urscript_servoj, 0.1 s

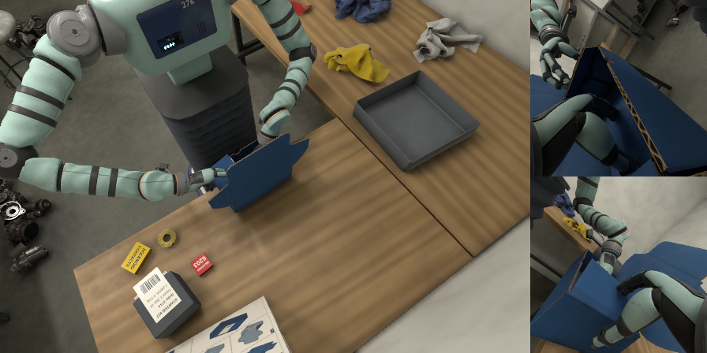R joints 52 66 -86 111 -9 12 61, 372 -107 925, 12 44 -89, 24 86 46, 74, tips 13 -4 105, 18 82 106, 3 82 105. L joints 21 26 -45 107 56 -68 -14, 375 23 853, 27 1 -96, -16 99 -4, 71, tips 6 4 103, 15 -81 105, 3 -78 105. Torso joints 339. Base. Camera 791 -159 1710, -41 19 -89, 53 84 -6
servoj([0.9129, 1.1484, -1.5045, 1.9426, -0.1494, 0.2011, 1.0681]) # right
rq_move(22) # right
set_thumb([0.013, -0.004, 0.105]) # right
set_index([0.018, 0.082, 0.106]) # right
set_middle([0.003, 0.082, 0.105]) # right
servoj([0.3694, 0.4523, -0.7915, 1.8616, 0.9772, -1.1789, -0.2422]) # left
rq_move(30) # left
set_thumb([0.006, 0.004, 0.103]) # left
set_index([0.015, -0.081, 0.105]) # left
set_middle([0.003, -0.078, 0.105]) # left
set_torso([0.339])
set_base([0.000, 0.000, 0.0000])

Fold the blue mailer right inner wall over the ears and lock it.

servoj([0.9087, 1.1055, -1.5041, 1.8991, -0.1806, 0.2330, 1.0293]) # right
rq_move(100) # right
set_thumb([0.013, 0.016, 0.106]) # right
set_index([0.018, 0.070, 0.107]) # right
set_middle([0.003, 0.076, 0.105]) # right
servoj([0.3672, 0.4483, -0.7977, 1.8343, 0.9773, -1.1607, -0.2623]) # left
rq_move(77) # left
set_thumb([0.013, -0.005, 0.105]) # left
set_index([0.017, -0.076, 0.106]) # left
set_base([0.000, 0.000, -0.0001])
